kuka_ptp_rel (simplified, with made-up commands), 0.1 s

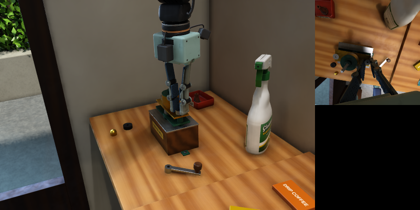R joints 39 44 57 98 -41 62 -168, 537 8 133, 0 0 -100, 33 -94 0, 18. Torso joints 241. Base. Camera 195 -598 466, 38 82 -43, 89 -45 -7

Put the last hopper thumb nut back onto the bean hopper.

PTP_REL {A1 -0.42, A2 -0.28, A3 -0.76, A4 -0.18, A5 0.76, A6 -0.09, A7 2.67}
GRIP(9.4)
